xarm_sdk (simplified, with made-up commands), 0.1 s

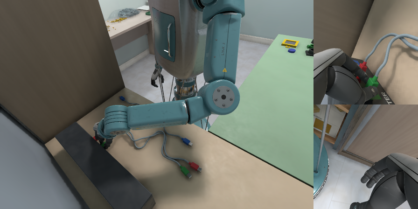R 51 -282 570, -29 0 -96, 96 0 -29, 43, tips 15 18 124, 21 76 125, 4 76 125. L 541 254 836, 36 10 -93, -26 96 0, 1, tips 20 -38 123, 16 -62 126, 6 -45 63. Base. Camera 452 642 1339, -25 -66 -70, -89 44 -10
right.set_servo_cartesian([50.9, -281.7, 570.3, -163.1, 0.1, 90.0])
right.set_gripper_position(377)
right.move_thumb(15.2, 18.0, 124.1)
right.move_index(21.1, 75.6, 125.3)
right.move_middle(4.2, 75.6, 125.0)
left.set_servo_cartesian([540.6, 254.4, 835.7, -179.8, 21.9, -164.6])
left.set_gripper_position(8)
left.move_thumb(19.7, -37.6, 122.7)
left.move_index(16.4, -62.0, 125.7)
left.move_middle(6.4, -45.0, 62.6)
base.move(0.0, 0.0, 0.0)

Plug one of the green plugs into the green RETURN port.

right.set_servo_cartesian([51.8, -281.0, 570.6, -163.0, 0.2, 90.0])
right.set_gripper_position(378)
right.move_thumb(15.4, 17.7, 124.2)
right.move_index(21.0, 75.9, 125.4)
right.move_middle(4.2, 75.4, 124.9)
left.set_servo_cartesian([542.0, 255.5, 835.8, -180.3, 22.9, -161.8])
left.set_gripper_position(0)
left.move_thumb(19.7, -72.8, 103.7)
left.move_index(23.6, -22.0, 103.2)
base.move(0.1, 0.1, 0.0)
